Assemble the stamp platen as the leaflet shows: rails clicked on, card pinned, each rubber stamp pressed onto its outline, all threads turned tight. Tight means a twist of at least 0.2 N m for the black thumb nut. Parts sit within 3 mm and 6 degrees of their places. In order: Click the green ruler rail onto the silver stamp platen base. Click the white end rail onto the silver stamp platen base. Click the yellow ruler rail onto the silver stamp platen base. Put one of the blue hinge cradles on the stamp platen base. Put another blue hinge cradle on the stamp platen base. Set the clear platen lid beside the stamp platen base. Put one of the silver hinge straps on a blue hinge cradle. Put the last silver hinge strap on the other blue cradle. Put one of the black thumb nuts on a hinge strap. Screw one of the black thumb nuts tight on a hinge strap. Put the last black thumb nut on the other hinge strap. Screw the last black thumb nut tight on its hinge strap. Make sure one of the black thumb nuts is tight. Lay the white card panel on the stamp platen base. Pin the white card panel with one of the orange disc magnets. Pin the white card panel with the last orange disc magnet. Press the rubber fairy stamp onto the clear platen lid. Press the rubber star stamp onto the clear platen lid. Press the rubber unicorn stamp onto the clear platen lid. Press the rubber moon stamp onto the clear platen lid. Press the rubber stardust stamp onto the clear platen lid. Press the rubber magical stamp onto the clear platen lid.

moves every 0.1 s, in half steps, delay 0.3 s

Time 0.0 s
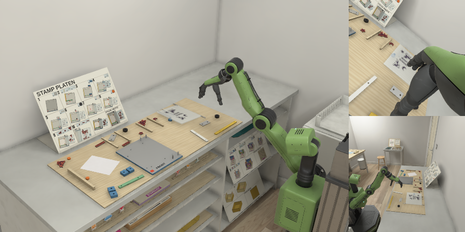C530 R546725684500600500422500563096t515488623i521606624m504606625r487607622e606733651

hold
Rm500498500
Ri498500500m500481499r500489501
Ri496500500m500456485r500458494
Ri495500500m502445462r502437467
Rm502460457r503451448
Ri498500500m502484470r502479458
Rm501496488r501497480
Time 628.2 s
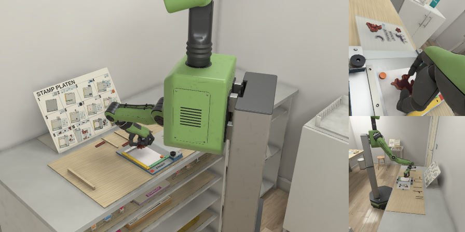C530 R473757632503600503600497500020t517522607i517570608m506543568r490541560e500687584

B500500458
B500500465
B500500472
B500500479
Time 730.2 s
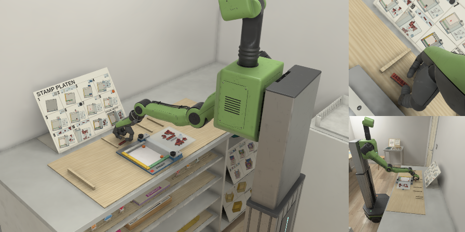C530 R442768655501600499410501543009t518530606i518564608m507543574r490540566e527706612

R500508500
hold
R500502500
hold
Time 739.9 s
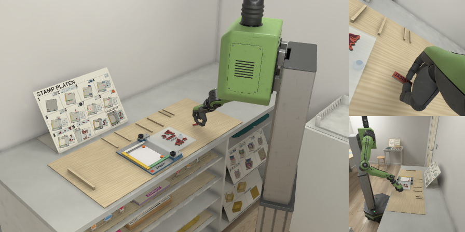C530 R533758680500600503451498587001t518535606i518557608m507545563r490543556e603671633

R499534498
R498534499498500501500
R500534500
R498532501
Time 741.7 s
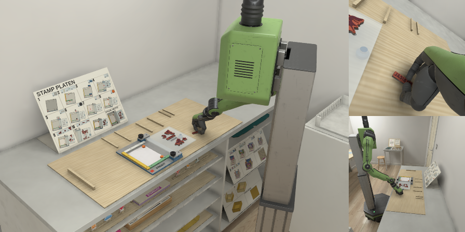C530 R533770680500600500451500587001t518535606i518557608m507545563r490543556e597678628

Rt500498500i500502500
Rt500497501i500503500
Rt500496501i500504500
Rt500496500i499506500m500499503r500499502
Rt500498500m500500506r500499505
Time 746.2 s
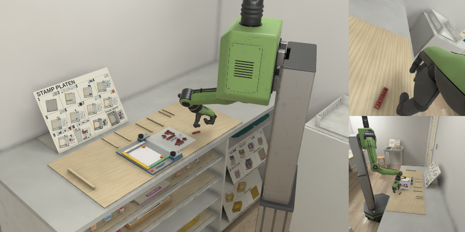C530 R540757675502600506592496540030t515516607i516579607m507544574r490540565e576685627

B500500509
B500500519
B500500523
B500500514
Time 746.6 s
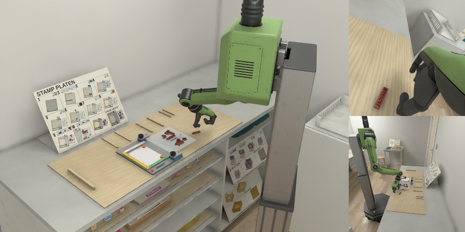C530 R539757674502600506591496541030t515516607i516579607m507544574r490540565e575685627

hold
hold
R500510506498500501500 B500500500
R494522510498502501500
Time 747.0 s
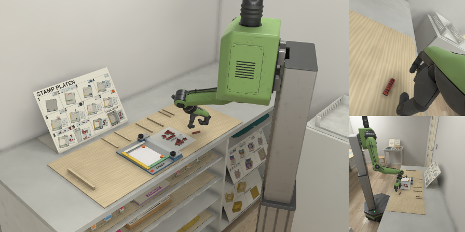C530 R533757673501600506589496545030t515516607i516579607m507544574r490540565e571685627

R489528513499504502500
R491528513498502501500
R493526512496502501500
R493524512496502501500
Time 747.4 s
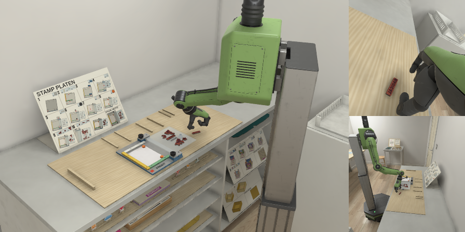C530 R532761675501600505590497544030t515516607i516579607m507544574r490540565e568685627

R496526509496502501500
R499524502496500501500
R500518500
R502512499498500499500
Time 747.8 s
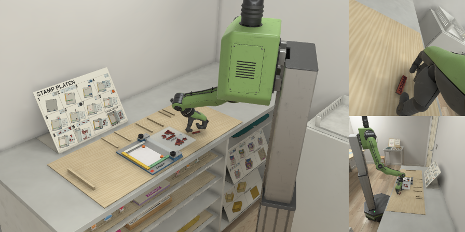C530 R531767677500600502591499542030t515516607i516579607m507544574r490540565e561685628

hold
R498500499500500500500
hold
R500500500
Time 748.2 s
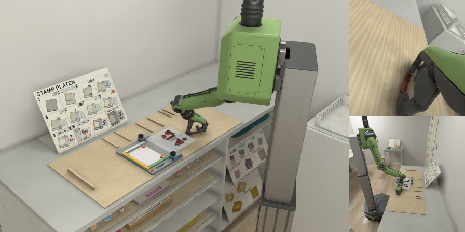C530 R531770677500600499590500543030t515516607i516579607m507544574r490540565e559685628

Rt501503499i501496500
R500502500t501505499i501495500
R500502500
Rt500504500i500495500
R500500500500500500500t500499500i500499500
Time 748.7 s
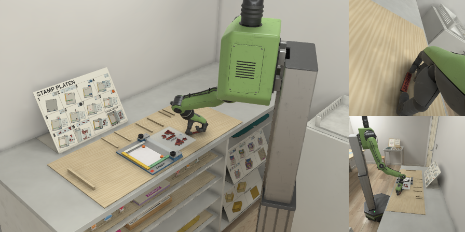C530 R531770677500600500590500543028t516517607i516576607m507544574r490540565e559685628

Rt500502500i500497499m500500499r500500499
Rt501504499i501495498m500500497r500500497
Rt500505499
Ri501495499m500500497r500500497
Rt500505499m500500497r500500497
Rm500500497
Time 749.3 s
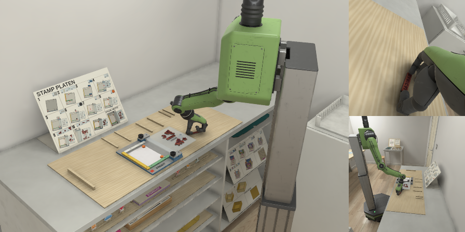C530 R531770677500600500590500543024t516520606i517573607m507544572r490540564e559685628

R500498500m500500497r500500497
R500482500502498499500
R501464502506498498500m500500497r500501497
R500446500508496498500
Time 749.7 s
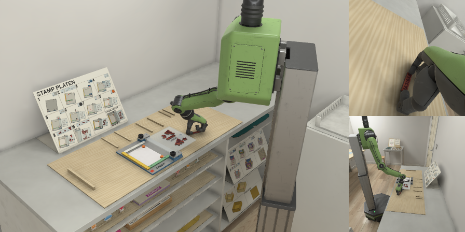C530 R530770677500600500590500543023t516520606i517574607m507544568r490540560e559685628

R503438495508494498500m500500497
R514454475506492498500m500501498r500501499
R526476458502488499500
R529494455498490501500
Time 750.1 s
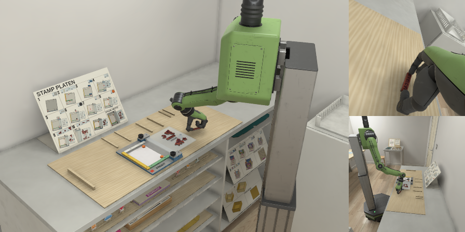C530 R530761678501600504589498545023t516520606i517574607m507544565r490541557e567684629

R523504464496492501500r499502499
R511506480
R502504493
hold
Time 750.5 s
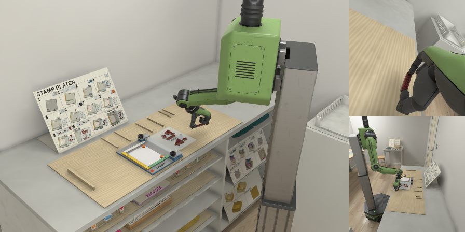C530 R536756669500600505586497552024t516520606i517574607m507545563r490542556e578684626

hold
B500500501
B500500510
B500500527
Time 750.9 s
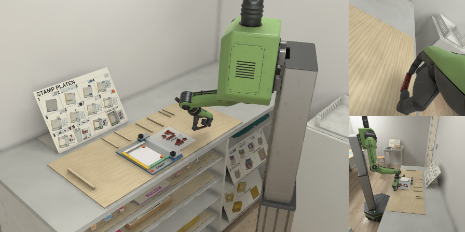C530 R536757668500600504585498552024t516520606i517574607m507545563r489544555e578684625

R498500499 B500500545
B500500557
R498498499 B500500562
B500500559
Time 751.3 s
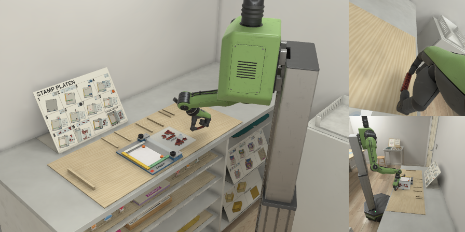C530 R530757666500600504582498557024t516520606i517574607m507545563r489544555e572685626

B500500549
B500500534
B500500516
R502500501
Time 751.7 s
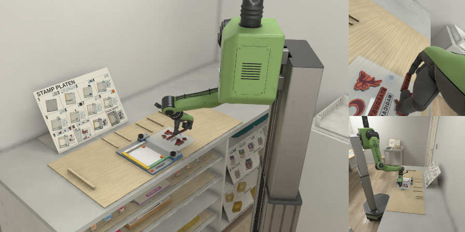C530 R508757657499600504571498570024t516520606i517574607m507545563r489544555e557685625

hold
hold
hold
hold
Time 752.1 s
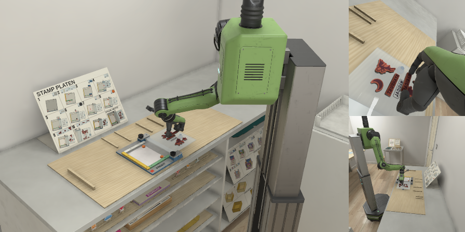C530 R503757655499600504568498573024t516520606i517574607m507545563r489544555e555684625

R498516499498502501500
R497532497496504499500
R497530497496502499500
R499518498
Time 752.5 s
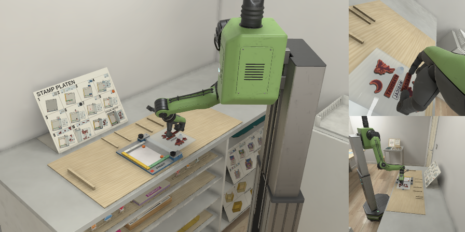C530 R503758655499600503568498573024t516520606i517574607m507545563r489544555e555685624

R499508498
R499502498500502500500
hold
R500500500500500500500
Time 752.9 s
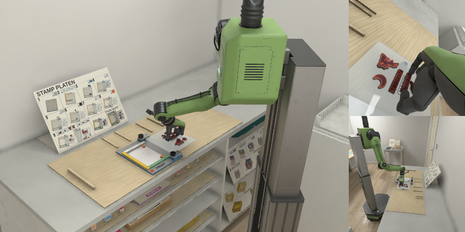C530 R503763654500600501569500572024t516520606i517574607m507545563r489544555e553686623

hold
R500504500498498499500
R498508501498496499500
R498508499498496499500
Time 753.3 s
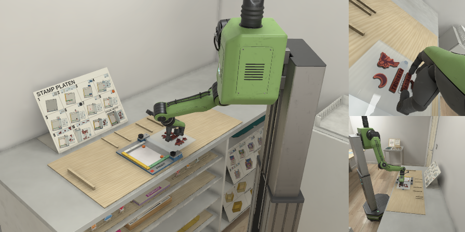C530 R503763654500600501570500572024t516520606i517574607m507545563r489544555e552686623

R500506500
hold
hold
Rt500502499i500497499
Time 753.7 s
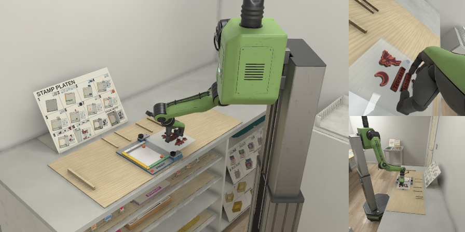C530 R503764654501600499568500573024t516520606i517574607m507545563r489544555e551686622

Rt499500500i500499500
Rt500498500i500502500
Rt499497500i500503500
Rt499497500i500503500
hold
Rt500498500
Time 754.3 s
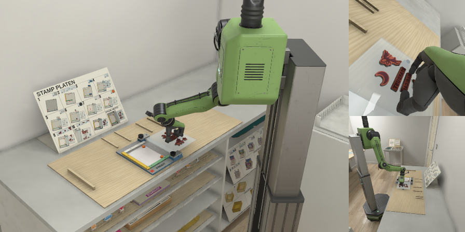C530 R503764654501600499568500573026t516518606i517575607m507545563r489544555e551686622

R499500498
R499498498
R499492498
R500486500502500501500m500499504r500498503
R500480500m500500506r501497506
R502478499505500503500i499501500m500500506r501498507
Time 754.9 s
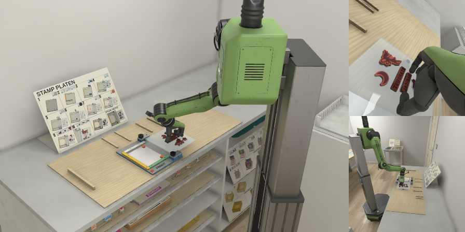C530 R503764654501600499568500573030t515516607i517577607m507545563r489544555e552686622

R502476499m500500506r500499506
R500482500502500501500m500499505r500499505
R500490500
hold
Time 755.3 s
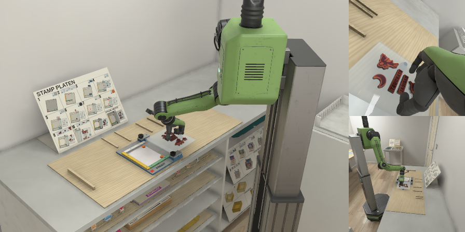C530 R503760654499600502568499573030t515516607i516578607m507544569r490541562e554685624

Rm499500501
hold
R492502494m500500501
R481506484497500503500
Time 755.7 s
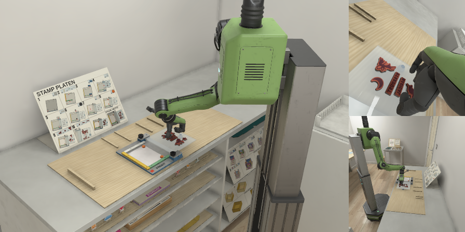C530 R503758654499600503568499573029t515516607i516578607m506543574r490540566e555685624

R473510476493500504500
R472510475493500504500
R478508479495500504500
R491508490496500501500
R498508499
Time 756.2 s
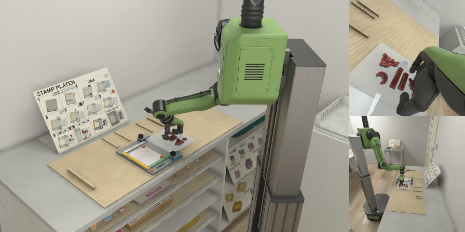C530 R499759650497600499568503573029t515516607i516578607m506543574r490540566e551686621

R500510500
R500510500
R499506498499500498500
R499504498
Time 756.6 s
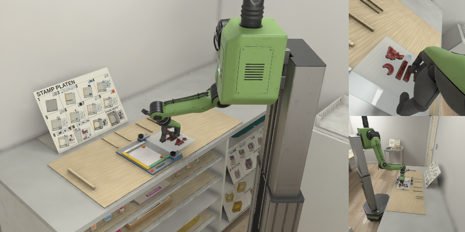C530 R497761648496600497568505573029t515516607i516578607m506543574r490540566e550687620

R500504500
R500504500500500500500
hold
hold
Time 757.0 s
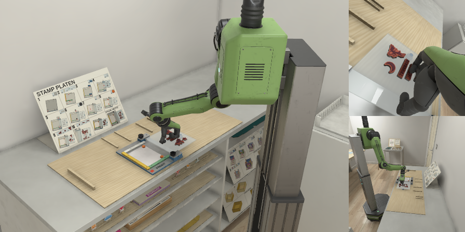C530 R496763648497600496568505573029t515516607i516578607m506543574r490540566e549687620

R502478499502498501500i500501501
R499454498505498503500
R490440488507498510500
R480438472506498521500
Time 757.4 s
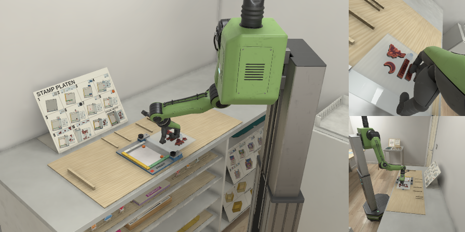C530 R497761648496600497568505573029t515516607i516578607m506543574r490540566e550687621

R469448455503498532500
R462458444499500540500
R462458438493502543500
R464452437491502544500
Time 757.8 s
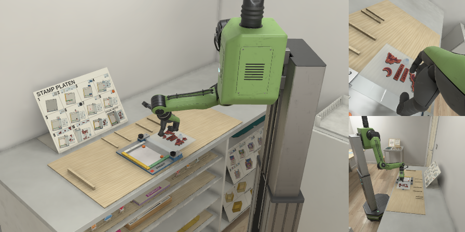C530 R492748643481598501566512575030t515516607i516578608m506543574r490540566e557686622

R470446436489504543500
R474444437487504541500
R479442439486504539500
R482440443485504537500
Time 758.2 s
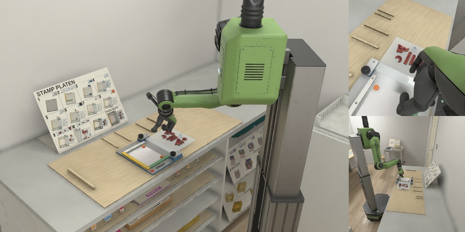C530 R483737630451587497559536572030t515516607i516578608m506543574r490540566e564686620

R487448454488504530500
R493460467489504522500
R497478480493502512500
hold
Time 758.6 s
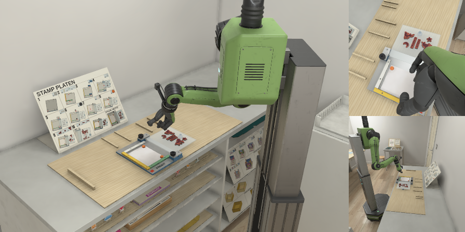C530 R478724618429570491549557566030t515516607i516578608m506543574r490540566e571685618

hold
hold
hold
hold
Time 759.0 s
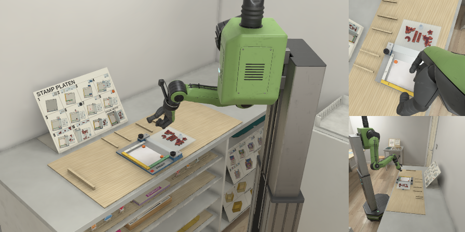C530 R478721616426566490546562563030t515516607i516578608m506543574r490540566e572685617

hold
hold
hold
hold
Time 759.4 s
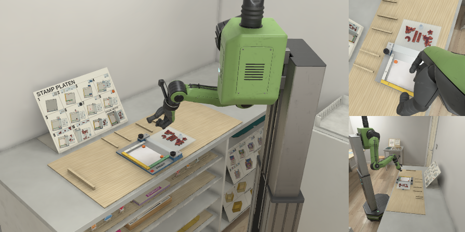C530 R478721616426566490546562563030t515516607i516578608m506543574r490540566e572685617

hold
hold
hold
hold
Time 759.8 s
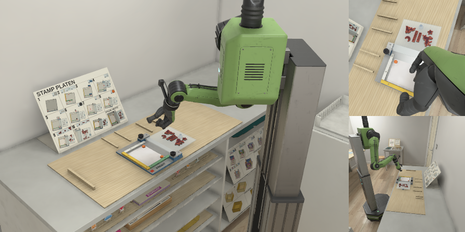C530 R478721616426566490546562563030t515516607i516578608m506543574r490540566e572685617

done
